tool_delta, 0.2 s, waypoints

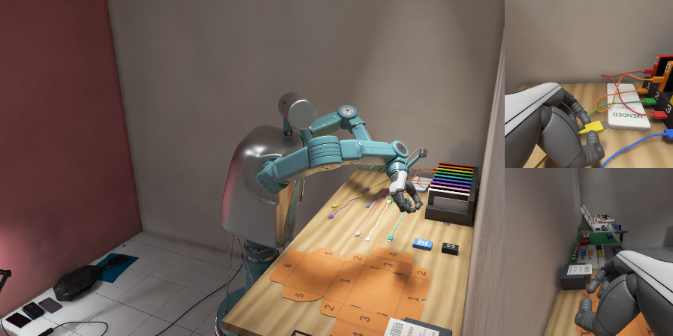R 459 554 1092, 45 71 -55, -75 -4 -66, 2, tips 17 35 107, 18 60 108, 6 43 74. L 651 742 1798, 60 79 -10, -16 0 -99, 5, tips 18 -32 106, 18 -60 108, 7 -44 67. Base. Camera 804, -2 34 94, 100 5 0

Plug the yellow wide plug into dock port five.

R500499501500500500501t500500500i501500500m500500500 L523523524483501520496t500497499i501505498m500500498 B500500500
